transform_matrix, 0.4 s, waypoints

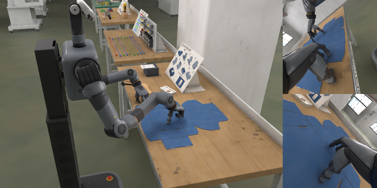R 573 -51 14, 2 2 -100, 91 42 2, 73, tips 16 -15 121, 29 105 123, 6 44 75, -13 40 67. L 422 198 1, 5 -9 -99, -43 89 -10, 27, tips 17 -17 107, 27 -77 109, 6 -44 75, -13 -41 66. Base. Camera 43 -1319 907, 21 86 -46, 97 -25 -1
right matrix: -0.423 0.906 0.017 0.573 0.906 0.422 0.016 -0.051 0.007 0.022 -1.000 0.014; gripper: 0.073; thumb: 0.016 -0.015 0.121; index: 0.029 0.105 0.123; middle: 0.006 0.044 0.075; ring: -0.013 0.040 0.067
left matrix: -0.899 -0.435 0.048 0.422 -0.437 0.895 -0.090 0.198 -0.004 -0.102 -0.995 0.001; gripper: 0.027; thumb: 0.017 -0.017 0.107; index: 0.027 -0.077 0.109; middle: 0.006 -0.044 0.075; ring: -0.013 -0.041 0.066
base: 0.000 0.000 0.000

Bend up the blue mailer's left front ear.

right matrix: -0.421 0.907 0.023 0.566 0.907 0.421 0.020 -0.054 0.009 0.030 -1.000 0.004; gripper: 0.068; thumb: 0.019 -0.010 0.122
left matrix: -0.898 -0.437 0.046 0.420 -0.439 0.893 -0.098 0.185 0.002 -0.108 -0.994 -0.001; gripper: 0.029; thumb: 0.018 -0.015 0.108; index: 0.026 -0.077 0.109
